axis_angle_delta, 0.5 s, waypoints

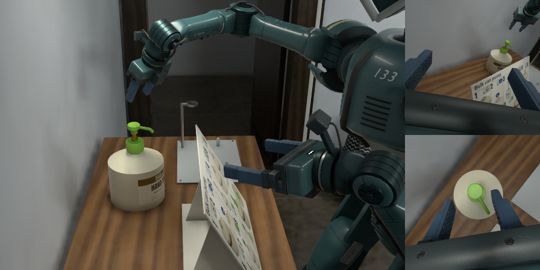R 558 -385 340, 29 -42 -86, -80 -60 2, 53. L 440 195 437, 60 -78 -19, -80 -60 -2, 110. Base. Camera 694 850 821, -22 -87 -44, -97 24 1

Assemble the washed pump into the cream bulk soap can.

done
